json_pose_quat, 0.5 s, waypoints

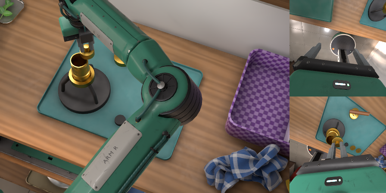R 635 -106 1000, 1 -1 -100, 58 -82 1, 15. L 408 201 1100, -1 -1 -100, 0 -100 1, 110. Camera -34 -479 2095, 46 14 -88, 32 -95 2
{"right": {"position": [0.635, -0.106, 1.000], "rotation": [0.004, 0.953, 0.302, 0.003], "gripper": 0.015}, "left": {"position": [0.408, 0.201, 1.100], "rotation": [0.005, 1.000, 0.000, -0.003], "gripper": 0.110}}

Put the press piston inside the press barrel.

{"right": {"position": [0.621, -0.084, 1.001], "rotation": [0.002, 0.944, 0.331, 0.002], "gripper": 0.008}, "left": {"position": [0.408, 0.200, 1.100], "rotation": [-0.001, 1.000, 0.000, -0.001]}}
